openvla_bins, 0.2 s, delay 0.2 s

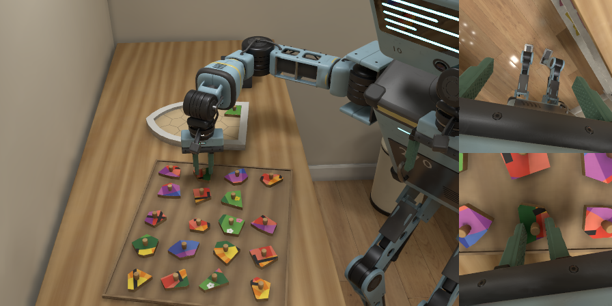R -72 45 1417, 1 80 59, -100 5 -5, 27. L 399 49 975, 1 80 60, -66 -45 60, 110. Base. Camera 915, -1 -80 -60

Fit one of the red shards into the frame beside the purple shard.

128 128 128 128 128 128 16 128 128 128 128 128 128 255 128 128 128
